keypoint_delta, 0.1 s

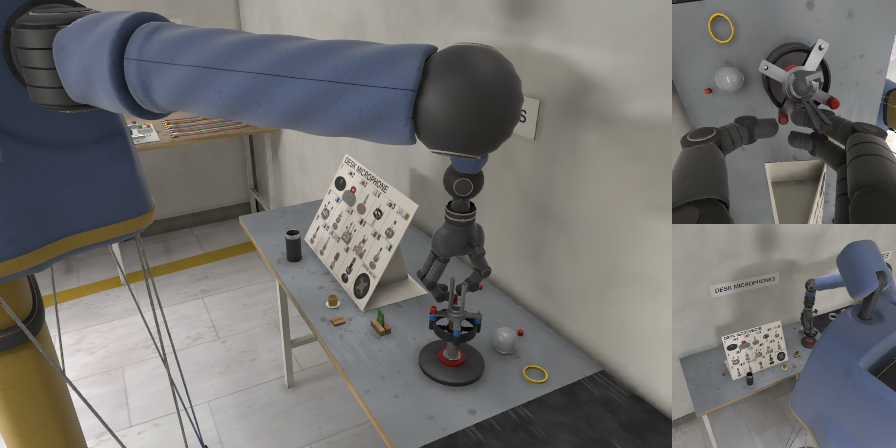R 234 650 940, 0 100 0, -96 0 -27, 12, tips 0 -18 158, 15 17 160, -15 16 160. Base. Camera 797, -1 45 89, 100 3 0

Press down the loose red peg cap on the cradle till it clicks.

R493493497501499494499499503t500499500i500500500m500500500 B500500500
